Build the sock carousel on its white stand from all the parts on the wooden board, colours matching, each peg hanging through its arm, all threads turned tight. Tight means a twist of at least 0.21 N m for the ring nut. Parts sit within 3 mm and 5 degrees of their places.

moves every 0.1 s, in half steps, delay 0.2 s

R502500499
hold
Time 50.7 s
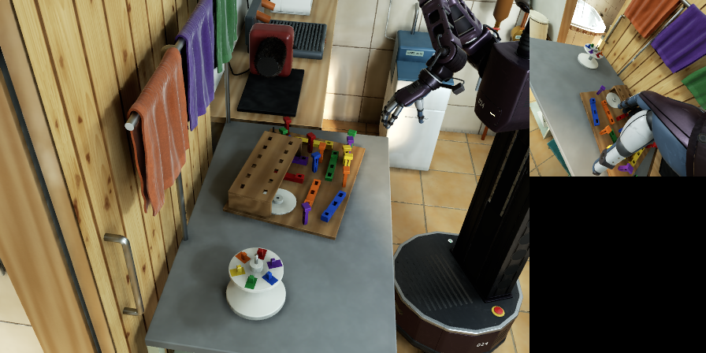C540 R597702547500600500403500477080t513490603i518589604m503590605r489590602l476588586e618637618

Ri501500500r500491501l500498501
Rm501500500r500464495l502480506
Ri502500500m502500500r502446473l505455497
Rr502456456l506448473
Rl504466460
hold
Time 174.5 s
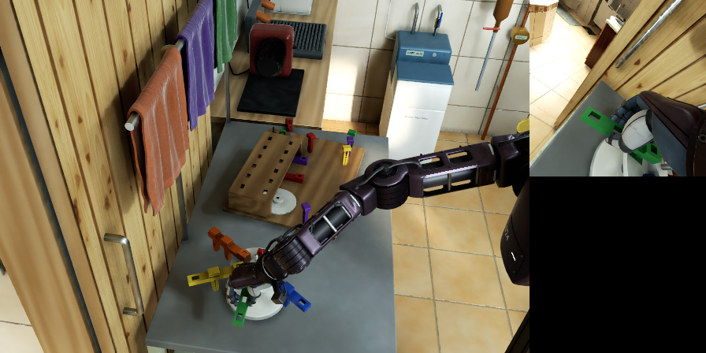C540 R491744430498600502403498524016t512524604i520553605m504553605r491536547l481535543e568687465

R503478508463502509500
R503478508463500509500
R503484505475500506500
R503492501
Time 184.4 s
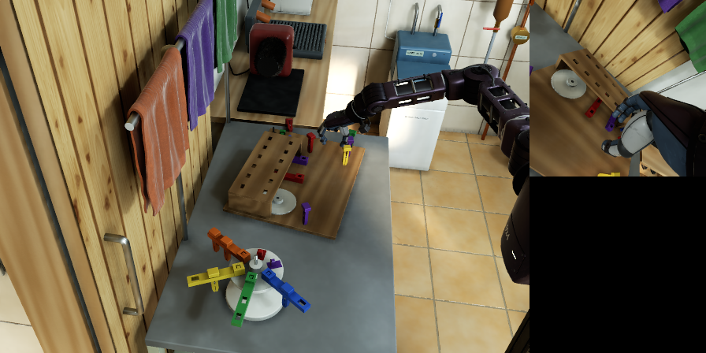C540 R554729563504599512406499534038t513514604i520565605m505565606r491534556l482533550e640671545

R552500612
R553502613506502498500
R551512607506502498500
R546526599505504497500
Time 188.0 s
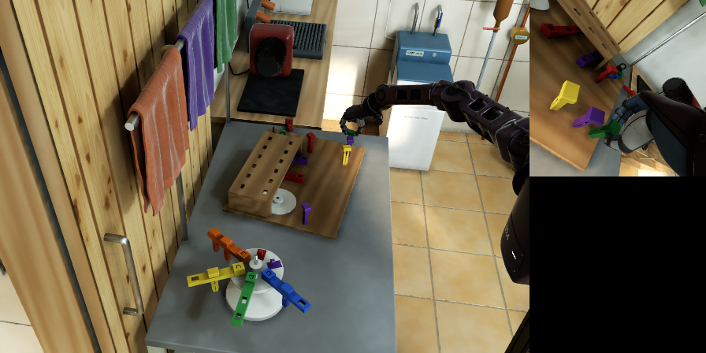C540 R574753607507599516408500539021t513522605i519556605m505555606r492534551l482533546e629683543

R501424497r500501498l500501499
R502396496
R502382496
R502384496
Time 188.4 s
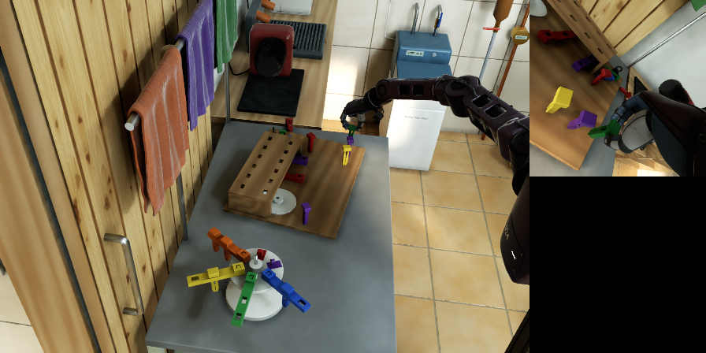C540 R574746607507598516408500539021t513522605i519556605m505555606r492534549l482533545e632678544

R502400496r500501499l500501499
R501422497
R501448497
R501474497
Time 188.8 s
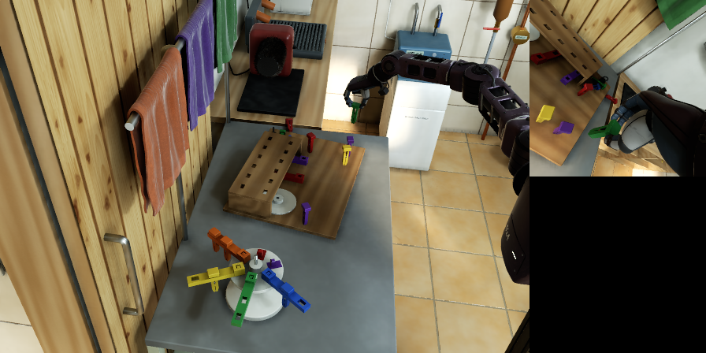C540 R575725607507598516408500539021t513522605i519556605m505555606r492535548l482534544e640671545

R501492497
hold
hold
hold
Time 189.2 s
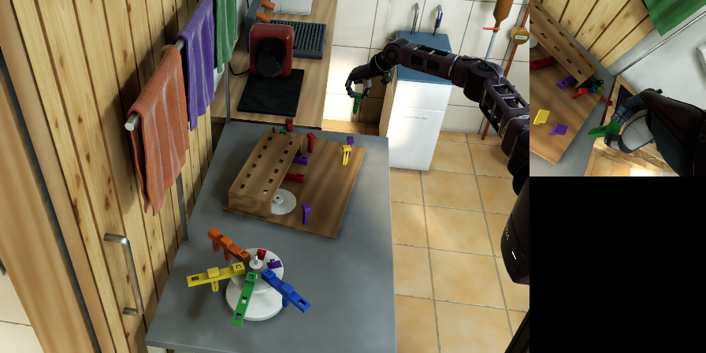C540 R575718607507599516408500539021t513522605i519556605m505555606r492535547l482535543e641670545

hold
R499500498
Rt499515495r500501499
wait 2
B500501501
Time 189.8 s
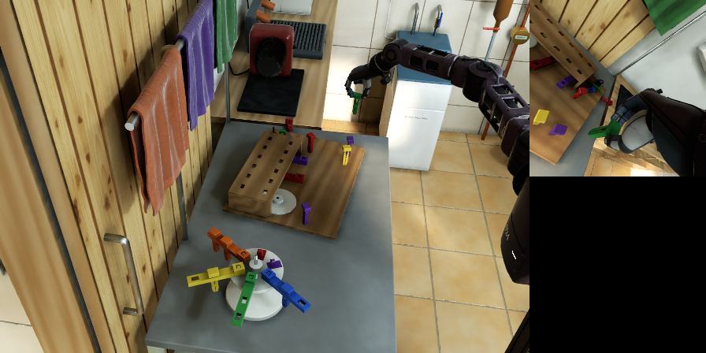C540 R575718607507599516408500539021t512522605i519556605m505555606r492536547l482535543e640670545

B501505508
B503513522
B505523540
B506532555
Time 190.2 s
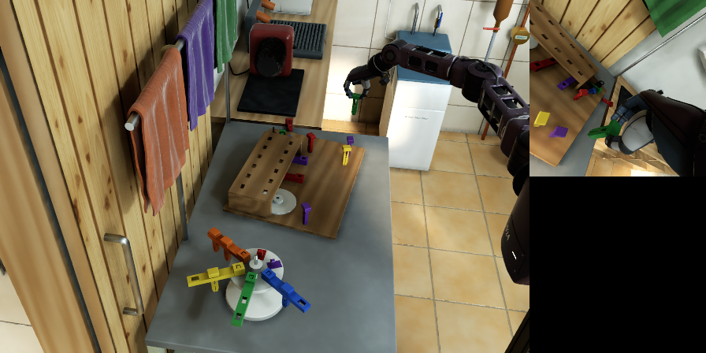C540 R572718606506599516407500537021t512522604i519556605m505555606r492536547l482535543e639670545

B507538566
R499498491 B507542572
B507543574
B507542571
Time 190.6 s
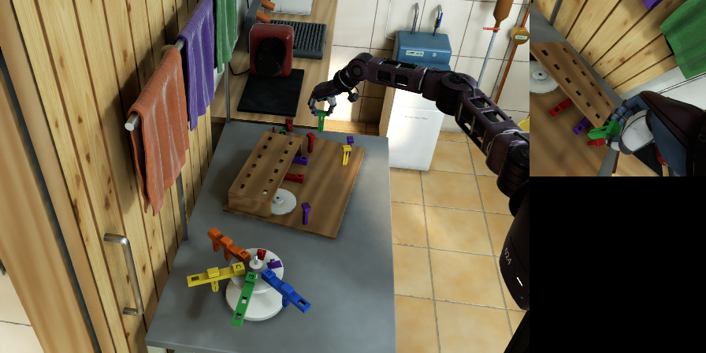C540 R535718571503599517402500519021t512522604i519556605m505555606r492536547l482535543e612670524

B507539567
Rt502515496 B506533557
B505524543
B503515526
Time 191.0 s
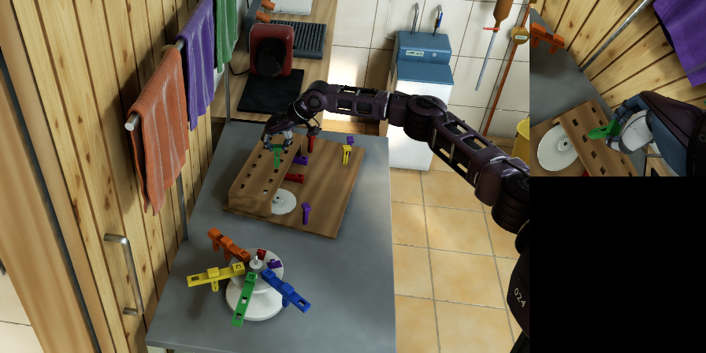C540 R508718534501598517400500502021t512522604i519556605m505555606r492536547l482535543e594670504

hold
hold
hold
hold
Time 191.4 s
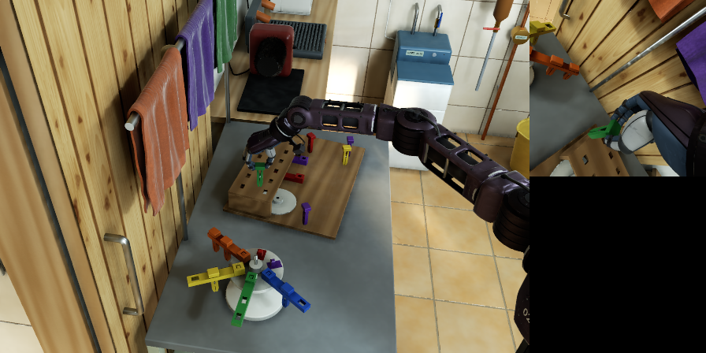C540 R500718519500598517400500496021t513522604i519556605m505555605r492536547l482535543e585670491

hold
hold
hold
hold
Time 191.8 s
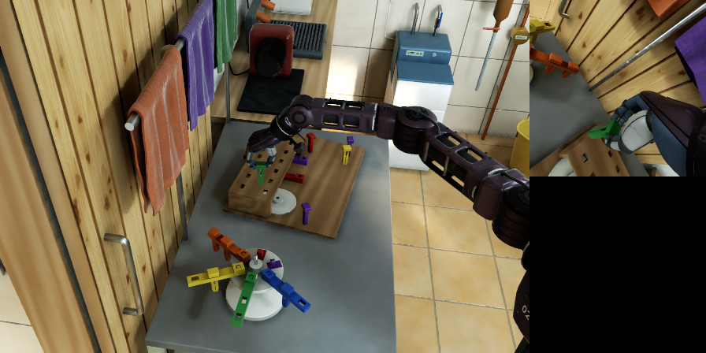C540 R500718519499598517400500496021t513522604i519556605m505555605r492536547l482535543e585670492

R499498472500490500500
R497496443500480500500
R494494412500468500500
R492494394502462499500
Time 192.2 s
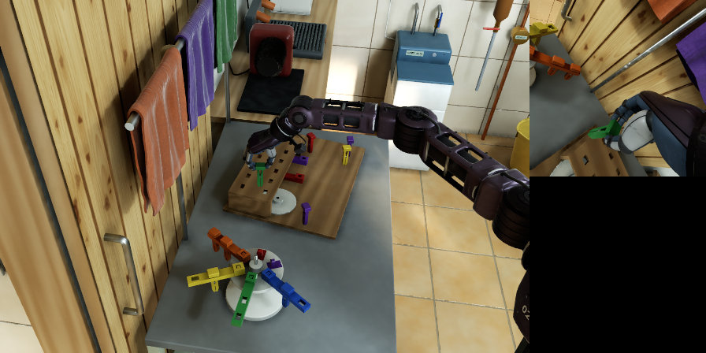C540 R499718517499599517400500492021t513522604i519556605m505555605r492536547l482535543e586670492

R490494380501456497500
R491494373499454498500
R490494372499452498500
R490494372499452498500
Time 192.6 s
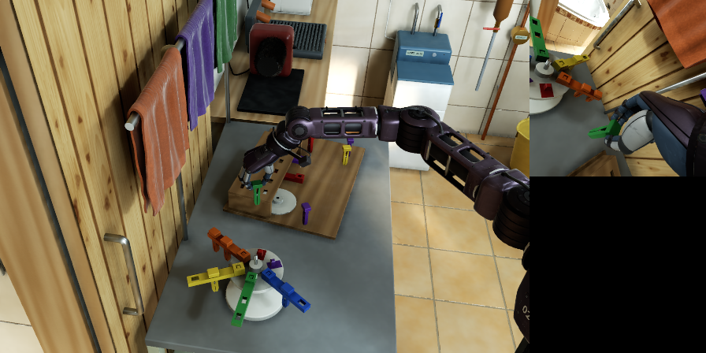C540 R497717496495598517406501467021t513522604i519556605m505555605r492536547l482535543e587670492

R490494372502452499500
R490494372500454500500
R490494372500454500500e454498472
R491492373499454498500e448496467
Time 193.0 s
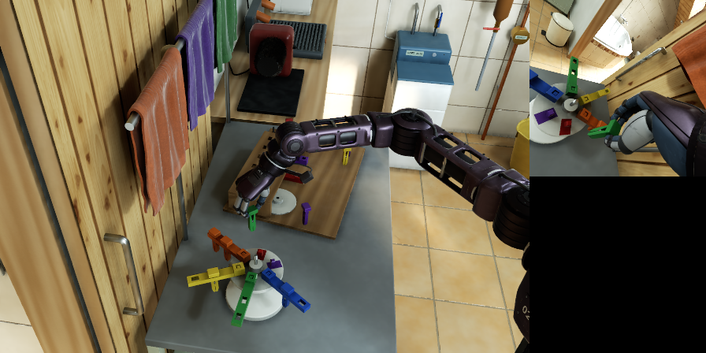C540 R495716471491598515421502438021t513522604i519556605m505555605r492536547l482535543e582670490

R491494373501452497500e445496459
R491494373502452499500e445500454
R489494374500452500500t500515496m500490496e440500446
R491498378500454500500
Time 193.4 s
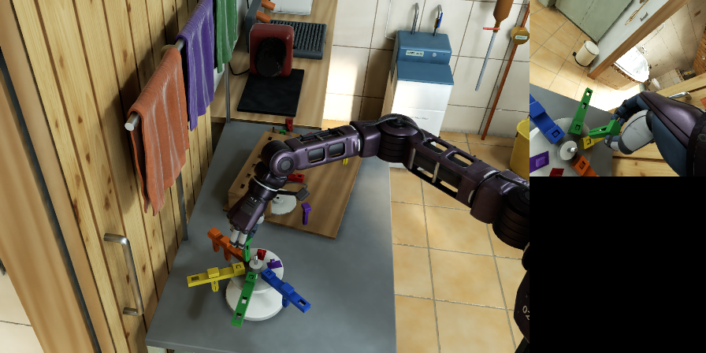C540 R492715444487598512448503414021t513522604i519556605m505555605r492536547l482535543e570669481

R491518397500462500500
R496540422500472500500
R498552456500484500500
R501550483
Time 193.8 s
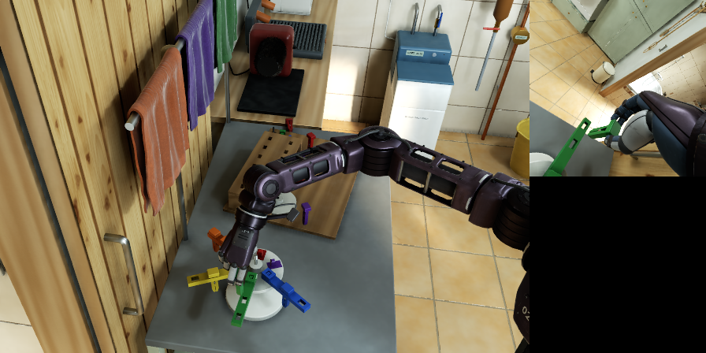C540 R489717425485598508471504404021t512522604i519556605m505555605r492536547l482535543e562670472

R503532498
hold
hold
hold
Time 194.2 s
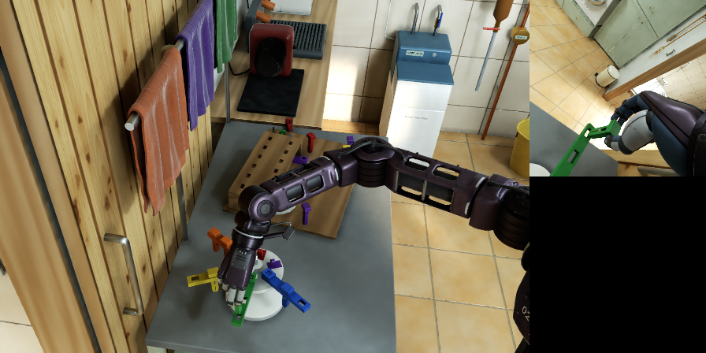C540 R489726421484598508476504403021t512522604i519556605m505555605r492536547l482535543e559674468

hold
R502498499
hold
R504500495502496503500
R506502491503492505500
R505506492
R502508496
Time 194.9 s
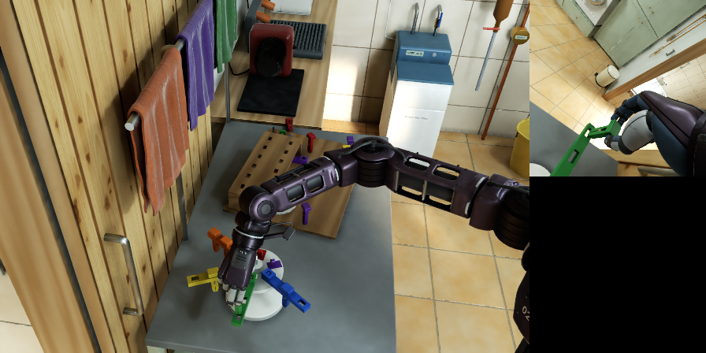C540 R489726421483598508477504403021t512522604i519556605m505555605r492536547l482535543e559675469

R502510499499500503500
R503510501
R503510501
R503508498
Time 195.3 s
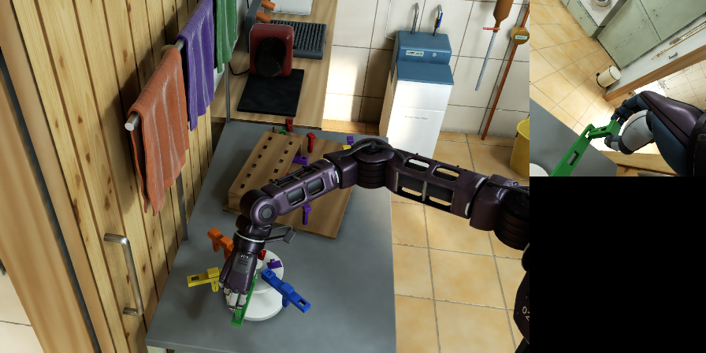C540 R489728420481598508479504402021t512522604i519556605m505555605r492536547l482535543e559675468

R503508498
R502508499
R502506499
hold
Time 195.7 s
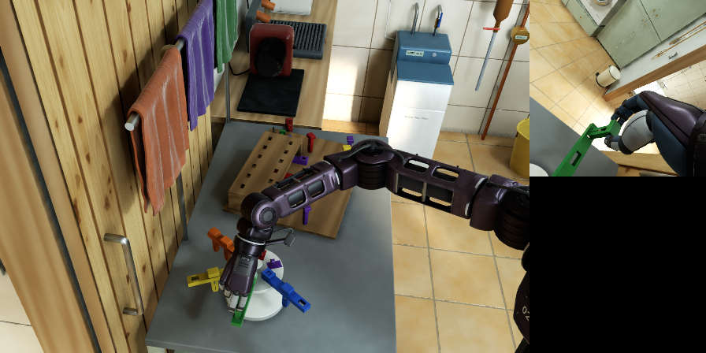C540 R489730420481598508479504402021t512522604i519556605m505555605r492536547l482535543e559677469

hold
hold
Ri500495499m500489495
hold
R504498502
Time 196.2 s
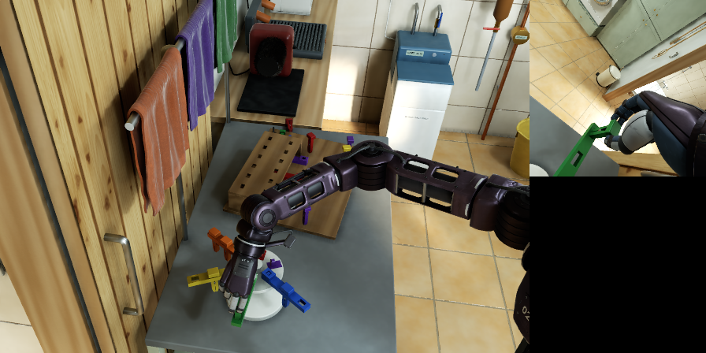C540 R489731420481598508479504402021t512522604i519556605m505555605r492536547l482535543e559677468

hold
hold
hold
R502514499
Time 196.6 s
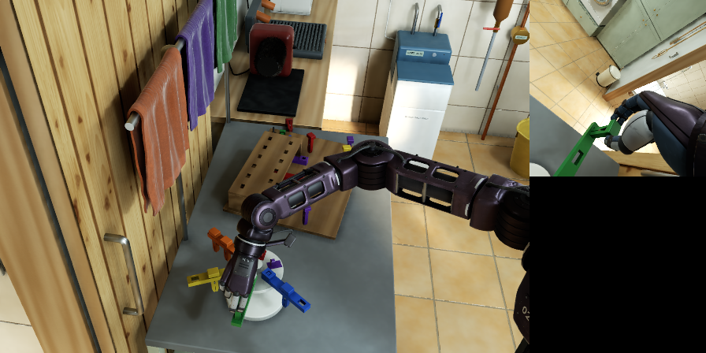C540 R489731421481598508479504402021t512521604i520556605m506554605r492536547l482535543e559677469

R503530501
R503544501
R503544501
R503538501
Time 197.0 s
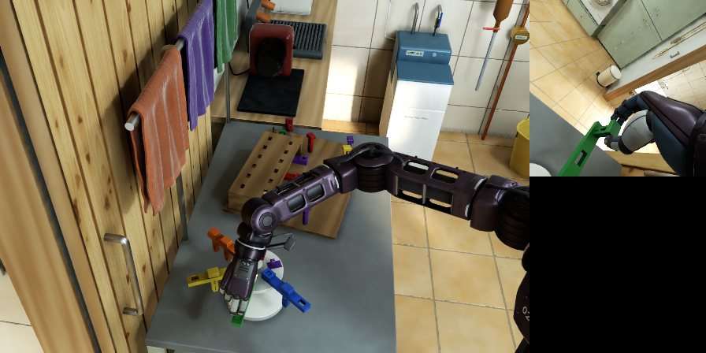C540 R489735421481598508479504402021t512521604i520556605m506554605r492536547l482535543e559679468

R504528502e494506494
R504518502
R503510501t501511497i500496499m499492496
Rt500504499i500499500m500497499
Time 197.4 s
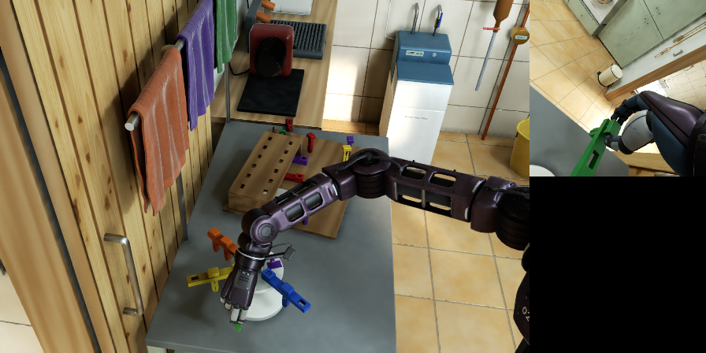C540 R489742421481598508479504402021t512522604i520556605m506555605r492536547l482535543e559681467

R503502501t500499500i500501500m500501500
Rt500497500i500503500m500503500
Rt500495500i500505500m500504500
Rt500493500i500508500m500508500r500499503l500500501
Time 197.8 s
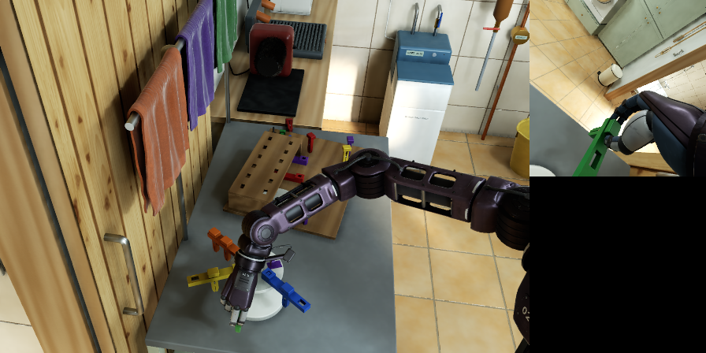C540 R489742421481598508479504402025t513520604i520557605m506557605r492536547l482535543e559681467

Rt500496500i500509500m500506500l500498505
Ri500503500r500498506l500499503
R503498498r500499504l501498503
Rm499500500r500500502l501499502
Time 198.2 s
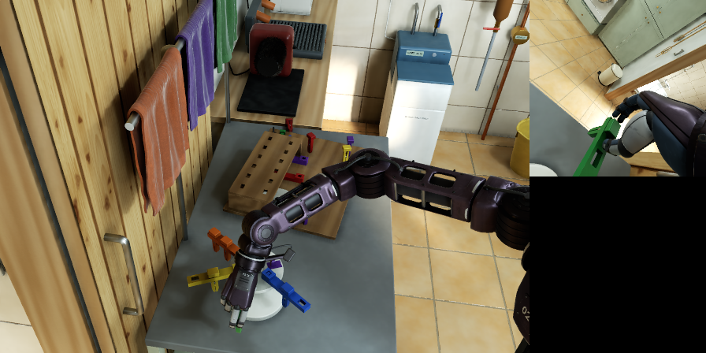C540 R489743421481598508479504402037t512515604i520566605m506564605r492535550l482533546e559681467

Rr500500502l501499502
hold
Rl500500501
Rr500500502l500500501
R502490499
R502472499l500500501
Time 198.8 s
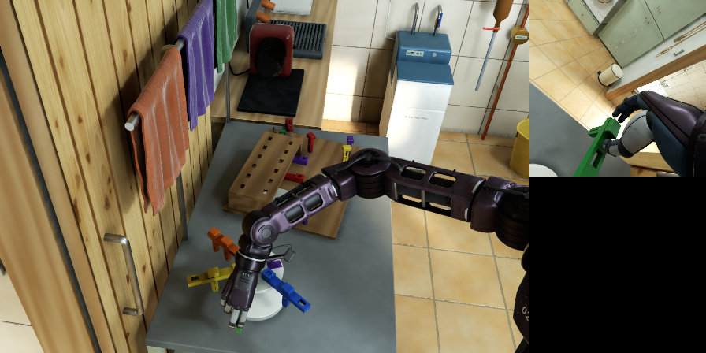C540 R490743421481598508479504402037t512515604i520564605m505564605r492534554l482532549e559681467

R502452499t500501500i500499500
R502438496
R503440498
R503448498
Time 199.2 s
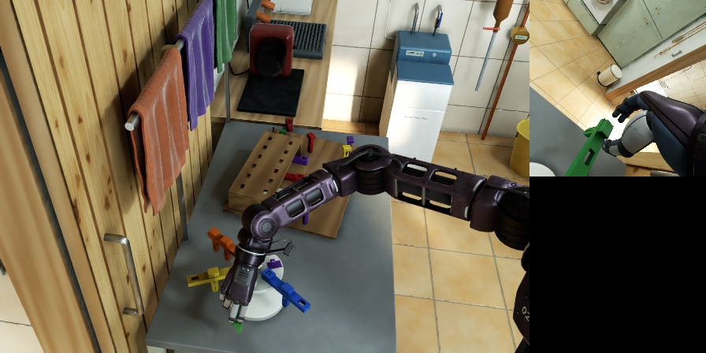C540 R489737421481598508479504402036t512515604i520564605m505564605r492534555l482532550e559679468

R502464499
R502482499
hold
hold
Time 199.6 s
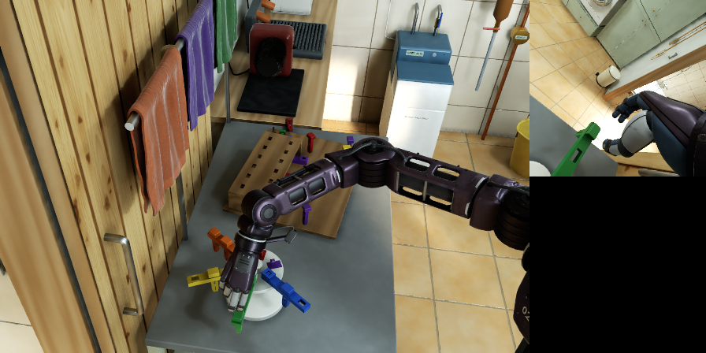C540 R490728421481598508479504402036t512515604i520563605m505564605r492534555l482532550e559676469

B500499499
R503498498 B497493494
B493481484
B488468472
B484458462
